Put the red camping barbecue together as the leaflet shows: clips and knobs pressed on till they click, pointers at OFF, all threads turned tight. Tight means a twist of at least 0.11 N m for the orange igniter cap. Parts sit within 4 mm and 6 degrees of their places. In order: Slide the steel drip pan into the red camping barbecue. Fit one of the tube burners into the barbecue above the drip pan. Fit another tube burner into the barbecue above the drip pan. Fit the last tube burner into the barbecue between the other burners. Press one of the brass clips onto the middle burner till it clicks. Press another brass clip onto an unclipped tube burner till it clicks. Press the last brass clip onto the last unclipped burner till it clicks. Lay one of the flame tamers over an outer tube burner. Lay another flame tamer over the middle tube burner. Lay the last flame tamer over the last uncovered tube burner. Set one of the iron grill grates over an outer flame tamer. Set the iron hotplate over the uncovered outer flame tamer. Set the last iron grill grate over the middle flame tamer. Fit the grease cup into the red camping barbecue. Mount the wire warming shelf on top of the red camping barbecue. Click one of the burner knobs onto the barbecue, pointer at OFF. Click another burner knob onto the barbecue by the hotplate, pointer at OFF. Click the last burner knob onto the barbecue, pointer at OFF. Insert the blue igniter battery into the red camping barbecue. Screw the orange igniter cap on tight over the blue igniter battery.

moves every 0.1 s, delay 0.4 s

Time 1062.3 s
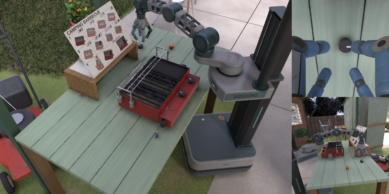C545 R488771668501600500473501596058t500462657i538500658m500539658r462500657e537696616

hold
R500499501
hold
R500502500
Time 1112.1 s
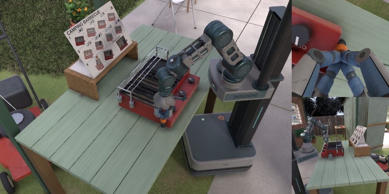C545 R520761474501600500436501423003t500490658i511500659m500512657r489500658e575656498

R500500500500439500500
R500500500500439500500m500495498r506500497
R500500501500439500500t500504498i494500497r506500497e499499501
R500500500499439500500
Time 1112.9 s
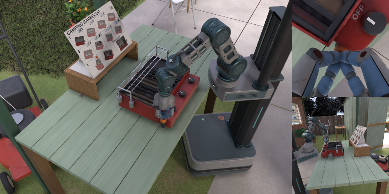C545 R520761474501600500589500454003t500490658i511500658m500511657r489500658e573654500

R500507500500548500500t500509495i487500493m500488493r513500493
R500507500500559500500t500514492i479500487m500480488r521500487
R500507499500562499500t500516491i476500486m500478487r524500486e502507494
R500507499500563499500
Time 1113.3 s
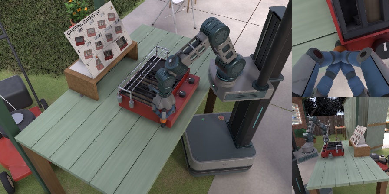C545 R520762474500600500598500481003t500490658i511500658m500511658r489500658e571654500

R500506499501562499500t500516492
R500506499500562499500
R500506499500562500500i476500486r523500486
R500506499500562500500t500517491
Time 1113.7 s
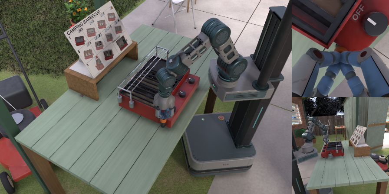C545 R520762475500600500559500419000t500491657i510500657m500510657r491500657e573655499

R500507499500562500500r524500486
R499507499500562500500e502507497
R499507499500563500500i475500486e502507497
R499507500500563500500e501506498
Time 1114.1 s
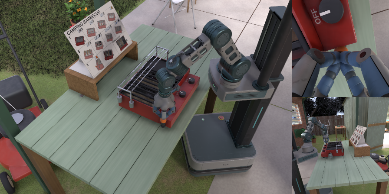C545 R520762475500600500474500403000t500491658i510500658m500510657r491500658e574656498

R499507500500562500500e500505498
R498507500500562500500e500505498
R498507500500562500500i476500485
R498507501500563500500
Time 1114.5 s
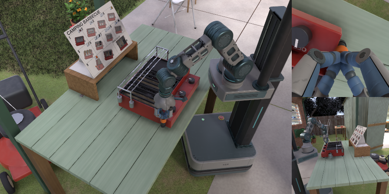C545 R520762474500600500404500471000t500491658i509500658m500510657r491500658e576658497

R498507501501563500500
R498506501501563500500
R499506501500562500500
R499506502500562500500
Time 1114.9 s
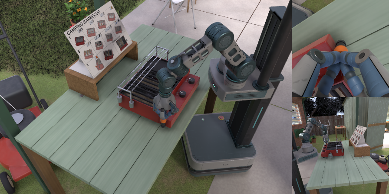C545 R520762474500600500417501556000t500491658i509500658m500510657r491500658e576658497

R499506502501563500500e501507498
R499506502501563499500e501508498
R499506502501559500500
R500506502500538500500
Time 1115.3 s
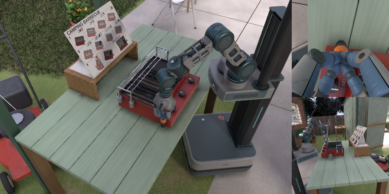C545 R520762474500600499480501598000t500491658i509500658m500510657r491500658e577659497

R500506502500515500500
hold
hold
R500502502
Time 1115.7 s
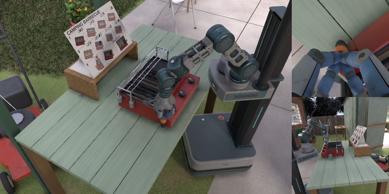C545 R520762474500600500559500581000t500491658i509500658m500510657r491500658e578660497

R500498502501497499500
R500497502500477499500
R500498500500455500500
R500500500500444500500
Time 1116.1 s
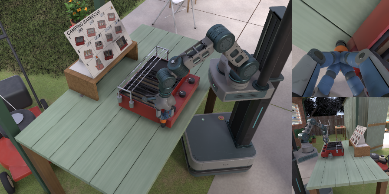C545 R520762474500600499563500577001t500491658i509500658m500510657r491500658e578660497

R500500500500441500500
R499500501499441500500e500501501
R500500500499441500500
R501500500500441500500
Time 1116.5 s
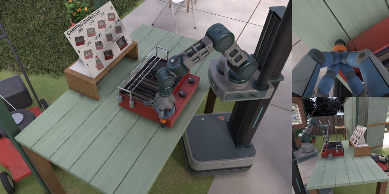C545 R520761474501600500514500599000t500491658i509500658m500510657r491500658e577659497

R500500500500441500500t500512494i483500491m500486493r517500491
R500500500500441500500t500506498i493500497m500496498r507500497
R500500500500441500500t500505497i493500496
R500500500500441500500i493500496r507500496
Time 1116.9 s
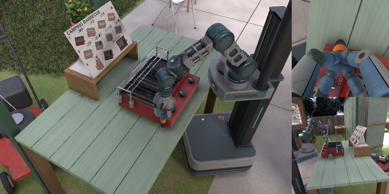C545 R520761474500600500426500567001t500491658i509500658m500510657r491500658e577659497

R499500501499441500500
R500500501500441499500e499500500
R500500500500441500500
R501500499500441500500i493500496r507500496
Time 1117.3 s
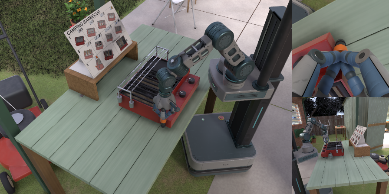C545 R520761474500600500401500487003t500490659i511500659m500512658r489500659e576657497

R500500500500442500500t500505497m500495497
R499500501500442500500
R500500500500441500500
R500500500500441500500
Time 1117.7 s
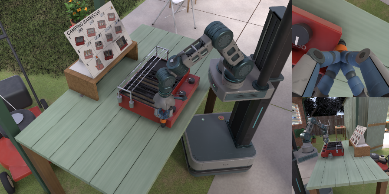C545 R520761474500600500446500416003t500490658i511500659m500511658r489500659e575657498

R500501500500445500500r506500497e499500500
R500505500500465500500i494500497
R501509500500490500500t500505498
R500508500500520500500t500504498
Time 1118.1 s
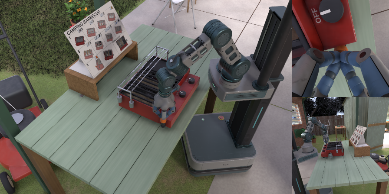C545 R520761474500600500528500404003t500489658i511500658m500512658r489500658e574655499

R500508500500543499500i494500497r506500497
R500508500500554499500t500510495i486500493m500488494r514500493
R500507500500556500500t500515492i478500487m500480488r521500487
R500507500500557500500t500517491i476500486m500478487r524500486
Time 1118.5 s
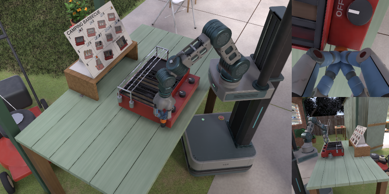C545 R520762474500600500536500407003t500489658i511500658m500511657r489500658e573656498

R500507500500557499500i476500486
R500507500500556499500e501507497
R500507500501556500500r524500486
R500507500501556500500t500517491
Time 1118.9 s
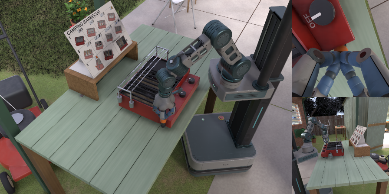C545 R520762474500600500460500408000t500491658i510500658m500510657r490500658e574656498

R499507500500556500500
R499507500500557500500i475500485m500479487
R499507500500557500500r524500485
R499507500500556500500
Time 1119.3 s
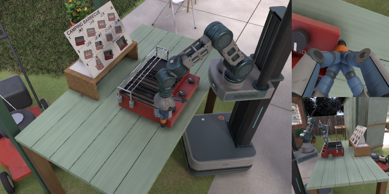C545 R520762474500600500406500465000t500491658i510500658m500510657r491500658e575658497

R499507500500556500500
R499507500500557500500e502507498
R500507500500557500500
R500507500501556500500
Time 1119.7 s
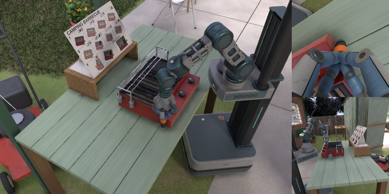C545 R520762474500600500410500544000t500491658i509500658m500510657r491500658e576658497

R500507500501553499500
R500507500500535500500
R500507501500514500500
hold
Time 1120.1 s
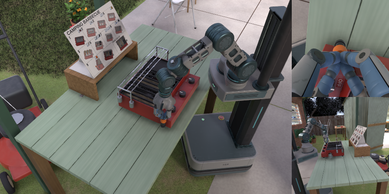C545 R520762474500600500469500595000t500491658i509500658m500510657r491500658e577660497

hold
R500502501t500522487i470500480m500473482r530500480
R500498501i469500479m500472481r531500479
R500497501t500512491i480500486m500483488r520500486
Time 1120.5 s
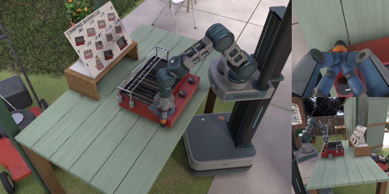C545 R520762474500600500499500600000t500491658i509500658m500510657r491500658e577660497

Rt500494497i502500496m500503497r498500496
Rt500481500i518500499m500517500r482500499
Rt500481500i519500500m500518501r481500500
hold
Rt500495500m500508501
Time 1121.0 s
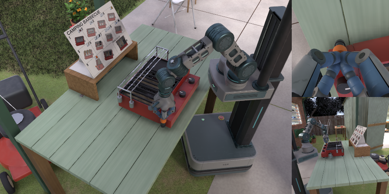C545 R520762474500600500499500600001t500490658i509500658m500510657r491500658e577659497

hold
R500501500
R500505500
R500509500
